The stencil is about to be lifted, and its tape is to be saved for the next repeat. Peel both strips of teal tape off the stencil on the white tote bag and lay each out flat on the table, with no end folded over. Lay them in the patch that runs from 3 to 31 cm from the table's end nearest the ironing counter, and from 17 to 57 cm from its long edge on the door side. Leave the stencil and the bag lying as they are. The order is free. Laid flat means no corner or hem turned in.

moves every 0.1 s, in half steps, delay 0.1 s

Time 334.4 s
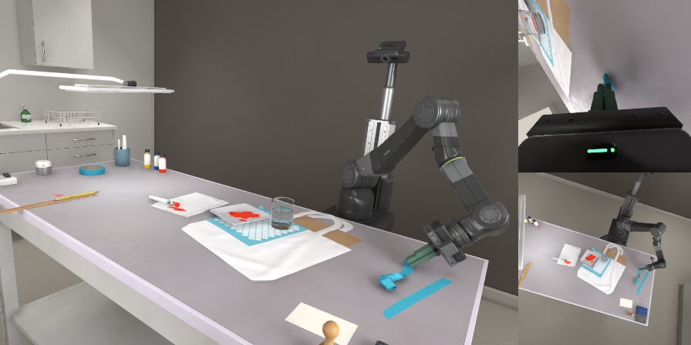C514 R610610468427567515566574487001e640510526

R501488496500498500500
R500476492501494502500
R500472492501492502500
R500472492499492502500
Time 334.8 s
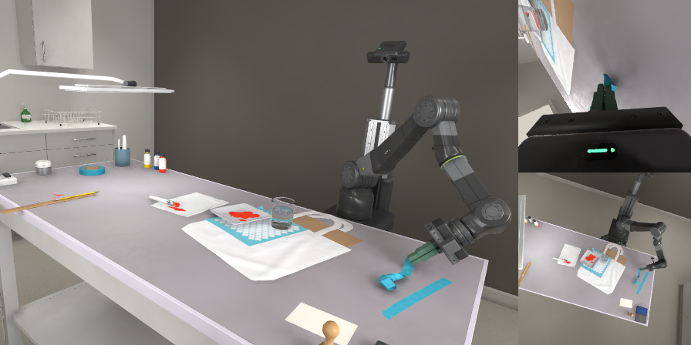C514 R610607466426566512565575490001e639509527

R498472491499492502500
R495472490499490502500
R491470487500490500500
R488468486500490500500
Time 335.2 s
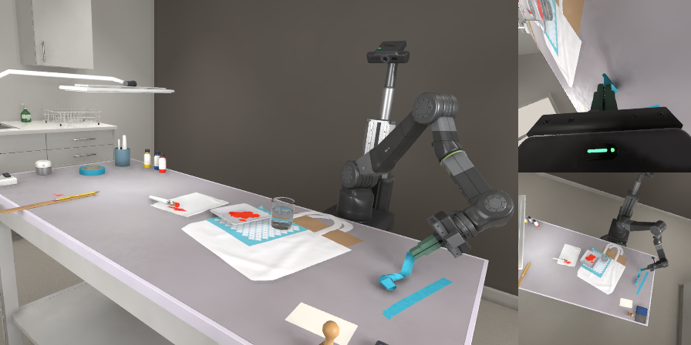C514 R609601463425566507565575494001e638506529

R484468485500490500500
R483468487500490500500
R483468487499490502500
R483468487498492501500
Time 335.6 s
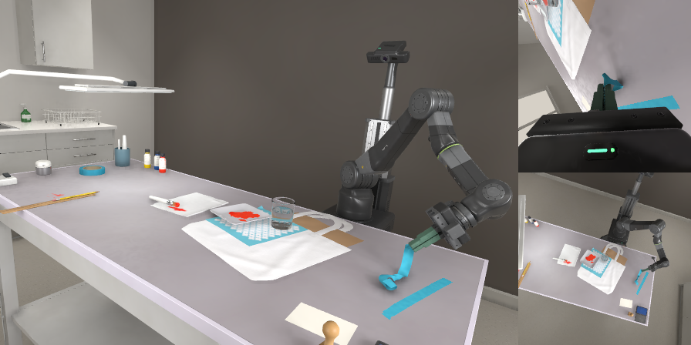C514 R606595460425566503566576498001e636504531

R479466485493498502500
R474460484491504503500
R470458482488510505500
R470458481484514504500
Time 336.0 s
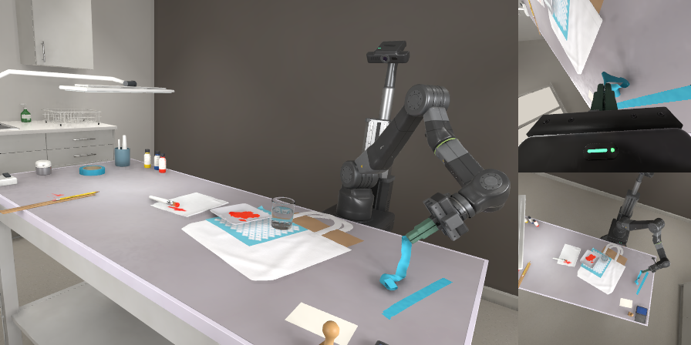C514 R601587456423564499564577493001e632501533

R470458482484514506500
R470456482484514506500
R470456482484514506500
R468456482484514506500
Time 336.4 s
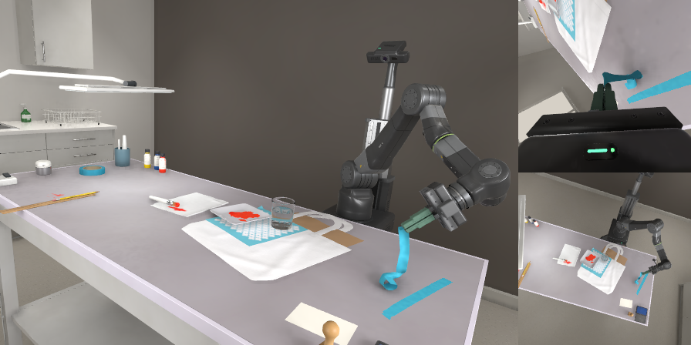C514 R594578452421561501559577477001e629501532

R463456483486512504500
R458456485489510503500
R450456487493506502500
R448456486
